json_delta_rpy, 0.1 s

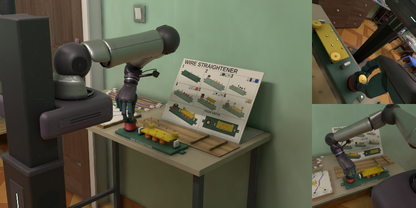R 434 166 66, 1 0 -100, -88 -47 -1, 18, tips 16 31 124, 24 64 125, 6 64 125, -10 43 56, -22 42 51. Base. Camera -633 -1068 632, 67 68 -30, 71 -70 0

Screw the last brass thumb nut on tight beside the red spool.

{"arm": {"position": {"x": -0.2, "y": -0.7, "z": 0.0}, "rotation": {"roll": 0.0, "pitch": 0.0, "yaw": -11.2}, "grip": 0.03}}
